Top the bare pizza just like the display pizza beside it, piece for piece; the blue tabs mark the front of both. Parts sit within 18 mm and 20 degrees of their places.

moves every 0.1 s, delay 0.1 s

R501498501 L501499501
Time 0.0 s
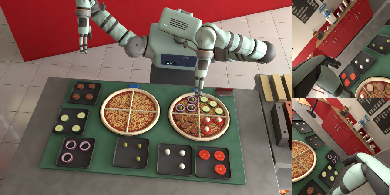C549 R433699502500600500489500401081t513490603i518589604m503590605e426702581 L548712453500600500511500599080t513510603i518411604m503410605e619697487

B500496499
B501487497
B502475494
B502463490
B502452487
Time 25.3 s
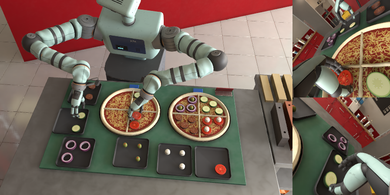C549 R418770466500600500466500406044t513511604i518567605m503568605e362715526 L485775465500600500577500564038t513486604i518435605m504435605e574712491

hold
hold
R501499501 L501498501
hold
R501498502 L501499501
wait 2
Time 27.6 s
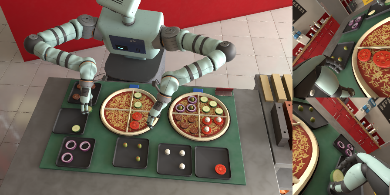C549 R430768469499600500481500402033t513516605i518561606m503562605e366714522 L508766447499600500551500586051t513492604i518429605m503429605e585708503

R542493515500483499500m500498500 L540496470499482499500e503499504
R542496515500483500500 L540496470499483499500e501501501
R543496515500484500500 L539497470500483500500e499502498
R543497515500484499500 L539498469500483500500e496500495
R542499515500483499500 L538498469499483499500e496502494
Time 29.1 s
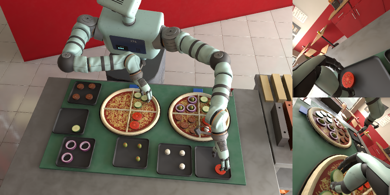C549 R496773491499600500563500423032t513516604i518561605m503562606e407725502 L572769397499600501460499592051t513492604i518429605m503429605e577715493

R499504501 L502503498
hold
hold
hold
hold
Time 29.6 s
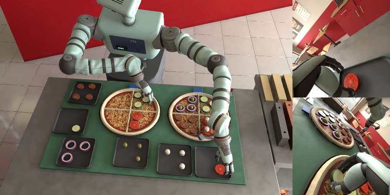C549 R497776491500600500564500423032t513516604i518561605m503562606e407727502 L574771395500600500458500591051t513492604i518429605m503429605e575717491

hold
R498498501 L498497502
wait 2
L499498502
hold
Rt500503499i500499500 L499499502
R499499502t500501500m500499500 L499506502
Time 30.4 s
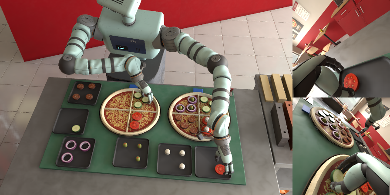C549 R496776491500600500564500423032t513516604i518561605m503562606e407727502 L574771395500600500458500591051t513492604i518429605m503429605e575717491

R499500502t500499500i500501500m500501500 L499513503e496505496
Rt500499500i500501500m500502500 L499513502
Rt500498500i500502500m500502500 L499509502t500496500i500503500m500503500
R500496501t500497500i500503500m500503500 L499505502t500494500i500506500m500505500
R499494501t500496500i500504500m500505500
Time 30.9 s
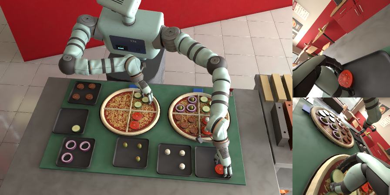C549 R496776491500600500564500423036t513514604i518563605m503564606e407727502 L574777395500600500458500591048t513491604i518430605m503430605e574718490

R498491501i500504500m500504500 L499496502t500495500i500505500m500505500
R496488499t500499500m500502500 L499492502t500500501i500505500m500505500
R488486495500499500500 L497486503500501500500t500501500i499500500m500499500
R479485491500498501500 L493480507500503500500t500496500i500501500m500499500
R471486486500497500500 L483479517500508500500m500499500
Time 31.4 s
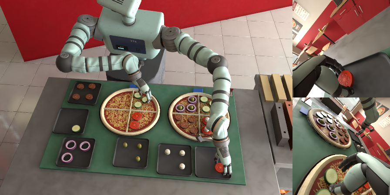C549 R493771489500600500565500424043t512511604i518567605m503568606e404724502 L573774396500600500459500591042t513489605i518435605m503434605e575718491

R466489484500496500500 L472480527500514500500m500501500
R464491483500496500500 L466484533500517500500i500502500
R463493482500496500500 L464488535501518500500t500496500i500503500m500502500
R463494482500496500500 L463491535501518500500
R463495482500496500500 L463494535501518501500
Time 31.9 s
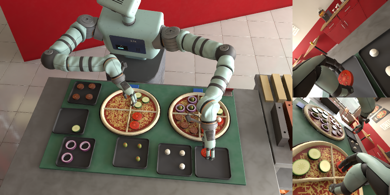C549 R474766479500600500570500429043t512511604i518567605m503568606e386724508 L557766411501600500485500599039t513487605i518435605m503434605e584711501

R463496482500496501500 L463495535501519501500
R464497482500496501500 L463496535501519501500e506495510
R464497482499496500500 L463496536500518501500e504495508
R463498482499496500500 L463497536500518500500e503496506
R463498482500496500500 L463499535501519500500
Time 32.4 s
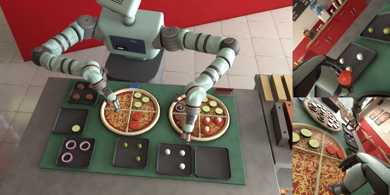C549 R454765469500600500576500435043t512511604i518567605m503568606e372727516 L537765429500600499519501598039t513486605i518435606m503435605e589708509

R464498482500496500500 L462500535501519501500
R464500482500496500500 L463501535501518500500
R463500482500497501500 L463501535501518500500
R463501483500497501500 L463503535501519501500
R464502483499496500500 L462504535501519501500
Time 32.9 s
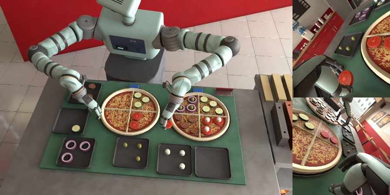C549 R434766458500600500580500440043t512511604i518567605m503568606e364730522 L517766448500600500552500586038t513486605i518436606m503435605e590708510

R465503483499496500500 L463507535501518500500
R467504483500496501500 L465510533501517500500
R473505487500497501500 L471513527500514501500
R480505491 L479515520500510501500t501496499i499503499m500502500
R488505495 L490513512
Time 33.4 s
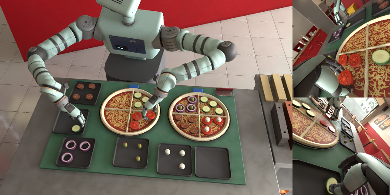C549 R417769449500600500584500446043t512511604i518567605m503568606e363733524 L500772464500600500575500567038t513486605i518436605m503435605e586709504

R494504498 L497509504500502500500
hold
L500500501
R500499501500499500500
hold
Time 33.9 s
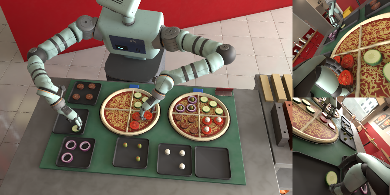C549 R415770448500600500584500446043t512511604i518567605m503568606e363735524 L498775465500600500577500564037t513486604i517436605m503436605e585711501

hold
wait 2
R501498501 L501499501t499497500i501502500
hold
R501498502
hold
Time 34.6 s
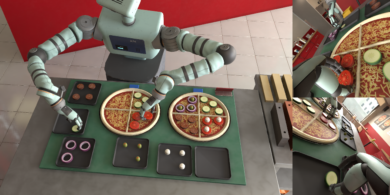C549 R415770448500600500585500447043t512511604i518567605m503568606e363735524 L498776465500600500577500564037t512486604i518436605m503436605e585711501

hold
hold
R500507500500498500500 L500499501t500498500i500501500
R499515500500496500500 Lt501500500i499500500m500501500
R499515500499496500500 Lt500501500i500499500m500499500
R500511500t500503500i500497500m500496499 Lt500502500i500498500m500498500
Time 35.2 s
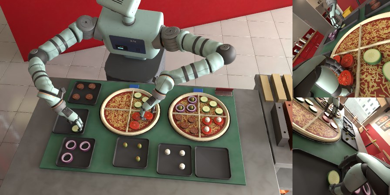C549 R415774448500600500586500449043t512511604i518567605m503568606e363737523 L498776465500600500577500564038t512486605i518436605m503436605e585711501

R500506501500500500500t500506500i500495500m500494499 L500497501t500502500i500497500m500497500
Rm500495500 L500495501t500503500i500497500m500497500
R500496502t500504500i500495500m500495500 L501491500t500503500i500497500m500496500
R501493502t500499500i499500500m500495500 L502488498500499500500t500496500i500503500m500504500e498493501
R502487502t500503500i499499500m501500500 L507485492500497500500t500494500i500505500
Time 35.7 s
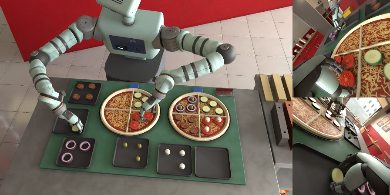C549 R415777447500600500587500450034t512516604i518563605m503562605e364739523 L499774465500600500577500564045t512490605i518432605m503432605e585711502

R505483503i500499500m500502500 L513485484500495500500m500505500
R519481508t501506500i500498500m500501500 L518487477500492500500i500501500m500501500
R533481513500501500500t500504500i500497500m500499500 L522489472500491500500t500497500i500502500m500501500
R542484516500502500500m500497499 L524491470500490500500t500499500i500501500
R546488518t500503499i500496499 L523494469500490500500t500497500i500502500m500502500
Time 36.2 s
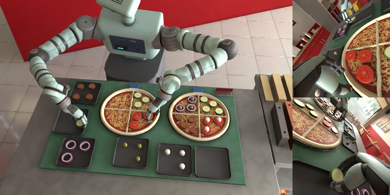C549 R423769450500600500586500450033t513517605i518563606m503562605e364735522 L506768455500600500569500572034t513484605i518437605m503437605e587708505

R548492519500501499500 L523495469499490500500t500500499i500501500
R548494519500501499500 L523496469499490500500t500501500
R548495519500501500500i500498500m500499500 L524497469499490499500t500501500
R547497518500502500500 L524498470500490499500
R548498518 L523499470500490500500
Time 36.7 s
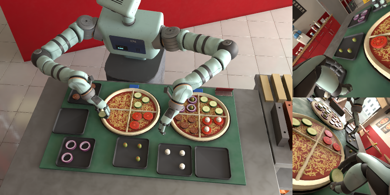C549 R449766460499600500585501447033t512516604i518562605m503561605e372731516 L519766437500600500554500584032t513483604i518439605m503438605e587709505

R548498519500501499500 L523501469499490500500
R547499519500501499500 L522502470499491499500
R547501519500502500500 L520503473499491499500e490501489
R547503519 L516504478499493500500e491501490
R547504519500501499500 L512505484499495500500e493504491
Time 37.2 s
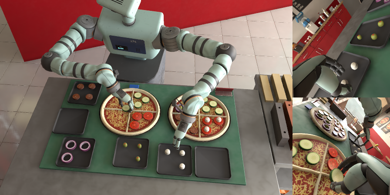C549 R476766469499600500583501445033t513516604i518562605m503561605e387728507 L532768420500600501539499592032t513483604i518439605m503438605e584710501

R546507519500502499500 L507505491e495506493
R543509518 L503503496
R533513514 L500502500
R521514509499500499500 L499499501
R509512505
